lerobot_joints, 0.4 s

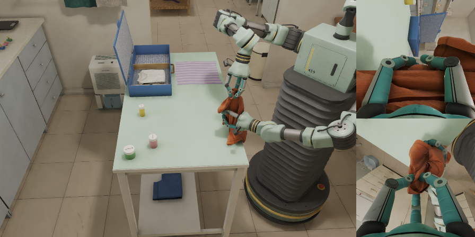R joints 110 42 -94 109 -117 99 75, 523 -176 1102, 29 9 -95, -76 62 -18, 3, tips 0 -8 147, 11 5 147, -6 5 148. L joints 74 10 -108 84 -106 -19 40, 510 -222 951, 16 -98 -10, 51 -1 86, 7, tips 0 20 142, 7 -4 139, -6 -3 139. Torso joints 376. Base. Camera 1367 437 1855, -49 -57 -66, -76 65 -1
{"right_j1.pos": 110.5, "right_j2.pos": 42.2, "right_j3.pos": -93.9, "right_j4.pos": 109.3, "right_j5.pos": -117.1, "right_j6.pos": 99.4, "right_j7.pos": 75.0, "right_grip.pos": 2, "right_thumb_x.pos": 0.0, "right_thumb_y.pos": -8.3, "right_thumb_z.pos": 147.1, "right_index_x.pos": 11.2, "right_index_y.pos": 5.4, "right_index_z.pos": 147.2, "right_middle_x.pos": -6.1, "right_middle_y.pos": 5.5, "right_middle_z.pos": 147.6, "left_j1.pos": 74.0, "left_j2.pos": 10.4, "left_j3.pos": -108.3, "left_j4.pos": 83.7, "left_j5.pos": -105.7, "left_j6.pos": -18.9, "left_j7.pos": 40.2, "left_grip.pos": 5, "left_thumb_x.pos": 0.0, "left_thumb_y.pos": 19.8, "left_thumb_z.pos": 142.0, "left_index_x.pos": 7.3, "left_index_y.pos": -3.8, "left_index_z.pos": 139.4, "left_middle_x.pos": -6.5, "left_middle_y.pos": -3.1, "left_middle_z.pos": 139.4, "t1.pos": 375.8, "forward.pos": 0.0, "left.pos": 0.0, "turn_left.pos": 0.0}

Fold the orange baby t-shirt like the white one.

{"right_j1.pos": 110.8, "right_j2.pos": 42.2, "right_j3.pos": -93.9, "right_j4.pos": 109.4, "right_j5.pos": -117.0, "right_j6.pos": 99.7, "right_j7.pos": 74.9, "right_grip.pos": 31, "right_thumb_x.pos": 0.0, "right_thumb_y.pos": 22.9, "right_thumb_z.pos": 123.7, "right_index_x.pos": -27.2, "right_index_y.pos": -15.9, "right_index_z.pos": 110.9, "right_middle_x.pos": 31.0, "right_middle_y.pos": -17.3, "right_middle_z.pos": 109.2, "left_j1.pos": 74.0, "left_j2.pos": 10.3, "left_j3.pos": -108.2, "left_j4.pos": 83.7, "left_j5.pos": -105.7, "left_j6.pos": -18.8, "left_j7.pos": 40.1, "left_grip.pos": 0, "left_thumb_x.pos": 0.0, "left_thumb_y.pos": 14.7, "left_thumb_z.pos": 141.5, "left_index_x.pos": 0.0, "left_index_y.pos": 0.0, "left_index_z.pos": 138.4, "left_middle_x.pos": 0.2, "left_middle_y.pos": 0.5, "left_middle_z.pos": 138.2, "t1.pos": 375.9, "forward.pos": 0.0, "left.pos": 0.0, "turn_left.pos": 0.0}
